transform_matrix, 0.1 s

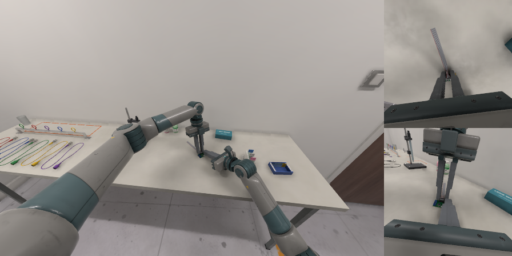R 686 -13 817, 68 62 -38, 67 -74 0, 0. L 696 23 819, -19 -15 -97, 60 -80 0, 16. Camera 143 9 1366, 82 9 -57, 11 -99 0
right matrix: 0.282 0.673 0.684 0.686 0.258 -0.739 0.622 -0.013 0.924 0.002 -0.382 0.817; gripper: 0.000
left matrix: 0.774 0.604 -0.192 0.696 0.586 -0.797 -0.146 0.023 -0.241 0.000 -0.970 0.819; gripper: 0.016

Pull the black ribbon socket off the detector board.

right matrix: 0.287 0.673 0.682 0.686 0.262 -0.739 0.620 -0.013 0.922 0.001 -0.388 0.815; gripper: 0.001
left matrix: 0.774 0.604 -0.191 0.696 0.586 -0.797 -0.147 0.024 -0.241 0.001 -0.970 0.823; gripper: 0.000
